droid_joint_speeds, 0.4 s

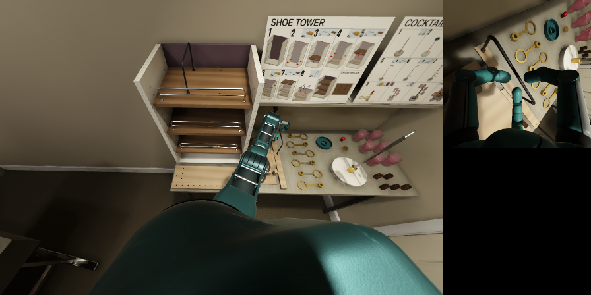R joints 49 49 45 7 -51 106, 473 -551 119, -14 -64 -76, -97 -7 23, 26, tips 0 -21 136, 19 11 136, -19 11 137. Torso joints 664. Base. Head -23 56. Camera 96 -28 779, 52 -22 -83, -39 -92 0

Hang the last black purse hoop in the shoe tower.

[0.02, 0.06, -0.19, 0.03, 0.13, -0.05, 0.83, 0.000, 0.004, 0.000, -0.003, -0.002, 0.000, 0.000, 0.000, 0.000, 0.000, 0.000, 0.000, 0.000, 0.00, 0.00]
